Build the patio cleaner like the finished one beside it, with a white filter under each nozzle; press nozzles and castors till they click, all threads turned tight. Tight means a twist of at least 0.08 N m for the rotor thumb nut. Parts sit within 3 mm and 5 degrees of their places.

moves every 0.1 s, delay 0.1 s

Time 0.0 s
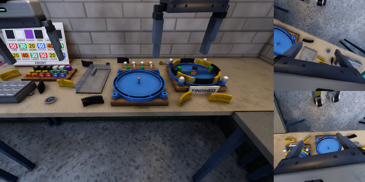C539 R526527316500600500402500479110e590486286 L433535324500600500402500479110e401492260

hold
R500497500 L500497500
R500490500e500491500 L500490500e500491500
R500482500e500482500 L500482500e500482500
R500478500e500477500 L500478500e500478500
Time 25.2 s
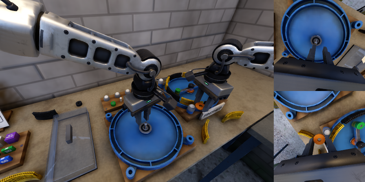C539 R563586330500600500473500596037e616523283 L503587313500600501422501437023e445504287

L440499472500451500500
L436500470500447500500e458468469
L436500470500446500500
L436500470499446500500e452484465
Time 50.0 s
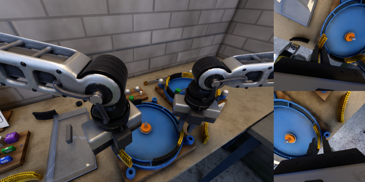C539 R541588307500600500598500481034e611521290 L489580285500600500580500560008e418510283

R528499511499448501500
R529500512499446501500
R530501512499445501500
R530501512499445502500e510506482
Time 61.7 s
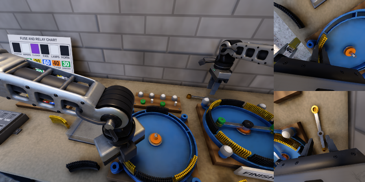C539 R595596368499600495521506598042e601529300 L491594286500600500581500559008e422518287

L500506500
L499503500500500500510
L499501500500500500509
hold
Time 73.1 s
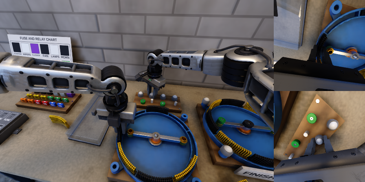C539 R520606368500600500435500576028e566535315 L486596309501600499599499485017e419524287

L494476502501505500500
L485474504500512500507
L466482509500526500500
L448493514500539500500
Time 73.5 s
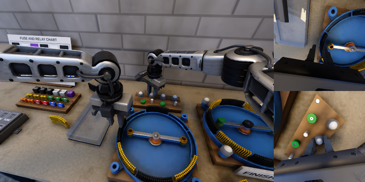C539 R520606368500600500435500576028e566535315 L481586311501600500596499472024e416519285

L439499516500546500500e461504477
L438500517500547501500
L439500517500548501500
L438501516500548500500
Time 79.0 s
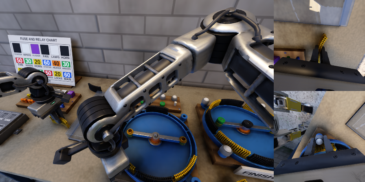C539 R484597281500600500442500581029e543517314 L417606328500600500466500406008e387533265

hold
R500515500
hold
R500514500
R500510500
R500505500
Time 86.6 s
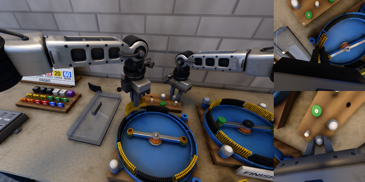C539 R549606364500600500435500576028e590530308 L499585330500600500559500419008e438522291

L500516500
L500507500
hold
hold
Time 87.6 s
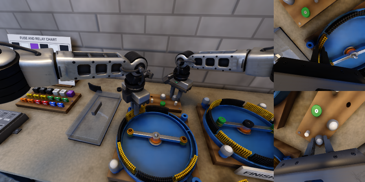C539 R549606364500600500435500576028e590530308 L499595330500600500559500419008e439527292

L500501500500500499509
hold
hold
R500498500 L500498500
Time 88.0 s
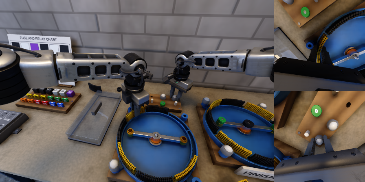C539 R549606364500600500435500576028e590530308 L499596330501600500559499419017e438527292

R500493500 L500492500
R500484500 L499484500
R499465497 L493476501500502500500
R496449491500502500500 L484473502500504501526
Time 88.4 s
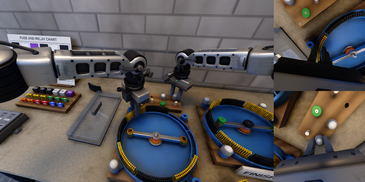C539 R549602363500600500435500576028e590528307 L498593330501600500559499419017e438526292

R490448475500505500500 L465482504500507500500
R484459458499509500500 L447494506500511500500
R480477445499511500500 L434500508500514500500
R477491439499512500500 L431501508500515500500
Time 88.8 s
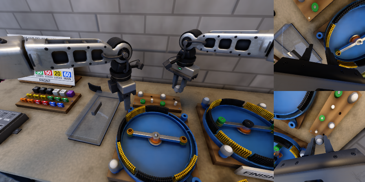C539 R546583354500600501440500580028e596520302 L484585332501600500550500413043e426522289

R475499438499513500500e510492491 L431501508500514500500e457500481
R472501440499513500500e503491496 L431501508500514501500
R468501442499513500500e494491503 L430500508500515501500
R465501443499513500500e485491509 L430500508500515501500
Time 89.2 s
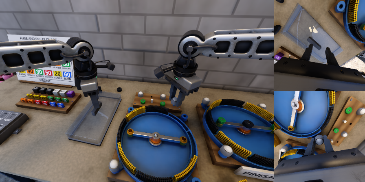C539 R536581328501600501456500590028e601517298 L455586335501600500530500405043e407523281

R461501446499513501500e474489514 L430500509500515500500
R458501447499513501500e464486518 L432501509500515500500
R454501450499513500500e452484521 L440501508500513500500
R453501452499513500500e443484520 L451500506500511501500
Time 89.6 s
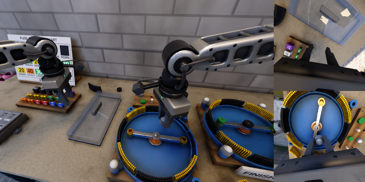C539 R520581305501600500474500596028e590512304 L425586339501600500509500400043e396525273

R456501456499512500500 L470500503500507501500
R463500462500510501500 L488499502
R476501475500507501500 L497500501
R488500488
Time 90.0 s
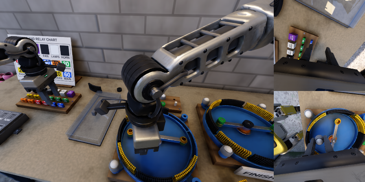C539 R503581286501600500491500600028e567506310 L411586340501600500498500400043e393526270

R495500497499501501500 L501500500
hold
hold
hold
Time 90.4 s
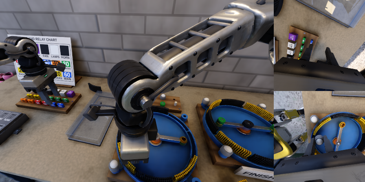C539 R499581283500600500494500600028e563505310 L411586340500600500498500400043e393526270

B500500497
B500500489
B500500476
R501500500 L501500501500501500500 B500500463
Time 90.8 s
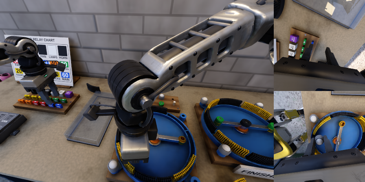C539 R499581283500600500494500600028e562505311 L411586340500600500499500400043e393526269

B500500451
B500500441
L501500500 B500500433
R501500500 B500500427
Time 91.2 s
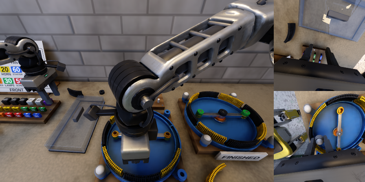C539 R500581283500600500494500600028e561505312 L411586340500600500498500400043e392526268

B500500423
L501500500 B500500422
B500500423
B500500427
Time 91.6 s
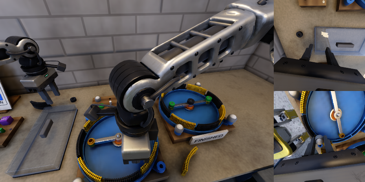C539 R500581283500600500494500600028e561505312 L412586340500600500498500400043e392526267

B500500432
B500500440
L499499500 B500500450
B500500461
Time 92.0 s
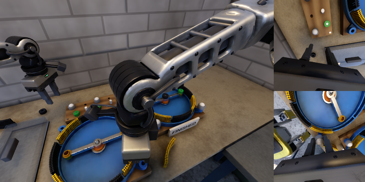C539 R500581283500600500494500600028e561505311 L412586340500600500498500400043e393526268

B500500473
R499500500 L499500499 B500500486
L498500499
hold
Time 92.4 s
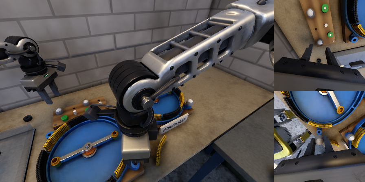C539 R499581283500600500493500600028e563505310 L411586340500600500498500400043e393526270

hold
hold
R500501500 L500501500
R500508499 L499507499
R500517499 L498517497500499500500
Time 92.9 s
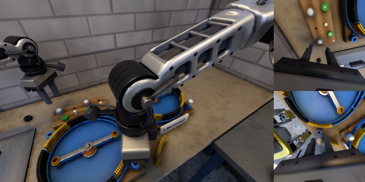C539 R499581283500600500494500600028e563505310 L411586340500600500498500400043e393526270

R500525499 L498534498
R500527499 L499546499
R500521500 L500541500
R500513500 L500527500
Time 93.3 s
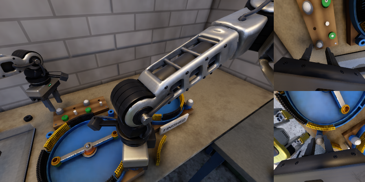C539 R499591283500600500494500600028e560510312 L410599339500600500499500400043e393532270

R500506500 L500512500
hold
hold
L500500500500500500460
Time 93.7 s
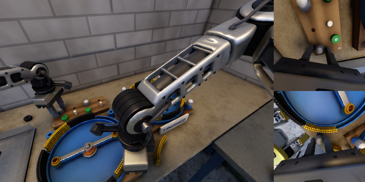C539 R499594283500600500494500600028e559512313 L410606339500600500499500400043e393535271

L500500500500500500460
L500500500500500500460
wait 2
L500500500500500500471
hold
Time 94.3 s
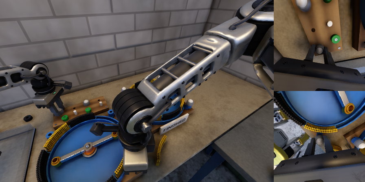C539 R499594283500600500494500600028e559512313 L410606339500600500499500400028e393535271

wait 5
R501500500
hold
hold
R501503500
R501507500
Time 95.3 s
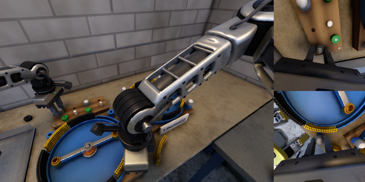C539 R500594283500600500494500600028e560512313 L410606339500600500499500400028e394535271

R500512500
R500515500
R501516499
R501519499
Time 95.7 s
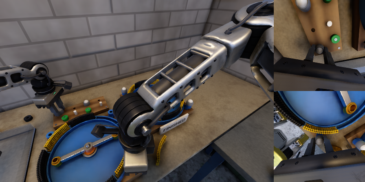C539 R499597284500600500493500600028e559514314 L410606340500600501499501400028e393535271

R501519499
hold
hold
hold
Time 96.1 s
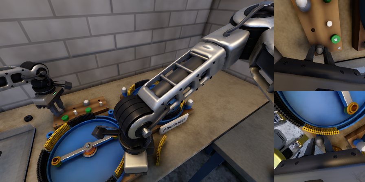C539 R499598284500600501493499600028e558515314 L410606340500600501499501400028e393535271

R501510499
R501505499
R501501499
R501498499
Re500495499
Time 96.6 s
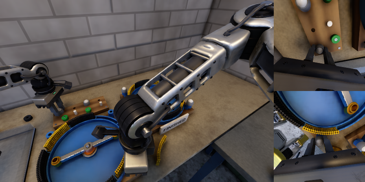C539 R499598283500600500493500600028e559515314 L411606339500600500499500400028e393535271

hold
hold
hold
hold
R501499499499500499510
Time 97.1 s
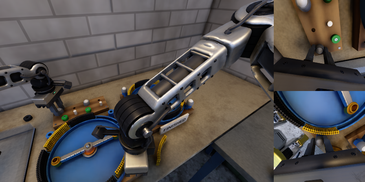C539 R500597283500600500493500600028e558514313 L410606339500600500499500400028e393535271

hold
hold
R499500501500500500500
R499499501 L500499500
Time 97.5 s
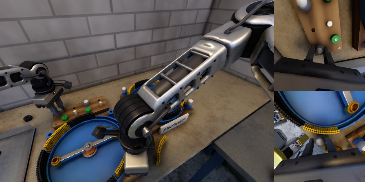C539 R500597283501600500493500600038e558514314 L410606339500600500499500400028e393535271

R500493500 L500493500
R501484500500499500500 L500484500
R504475502500495500500 L501465497
R509471506500488500486 L503449490500501500500
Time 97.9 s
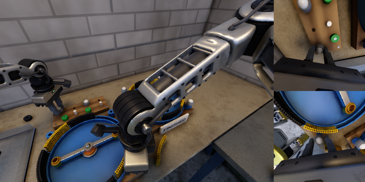C539 R500594283501600500493500600038e559512313 L410603339500600500498500400028e393533270

R519479513500473500500 L510448473500502500500
R529492520500459500500 L515459455499503500500e478477469
R535499524500451500500 L519477444499504500500
R535501524500450500500e547512487 L520492440499505500500
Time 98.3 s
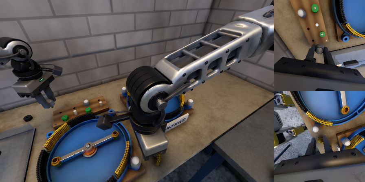C539 R507585289500600500458500591024e573510310 L414583329500600501496501400028e387524262

R530505521500456500500e538511487 L517500447499504500500
R524510516500465500500e527511489 L513501460499503499500
R514512510500479499500 L507501478
R505509504500491499500 L503501492
